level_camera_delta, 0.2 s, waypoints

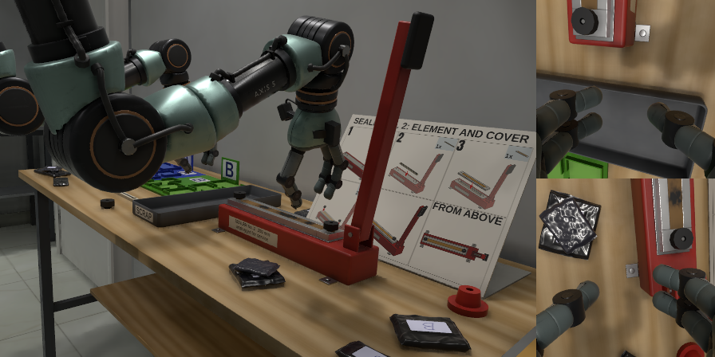R 75 166 730, 4 95 31, 78 -22 59, 41, tips 0 -29 145, 12 29 147, -12 29 147. L -151 176 1036, 24 96 15, -73 28 -63, 34, tips 0 26 145, 12 -26 146, -12 -26 146. Base. Camera 324, 1 19 98, 100 -4 0

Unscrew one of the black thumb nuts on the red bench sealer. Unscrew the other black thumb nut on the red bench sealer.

R513502545485498506487t500506498i500495499m500495499 L545503498492501513495t500500501i500501500m500501500 B500500500
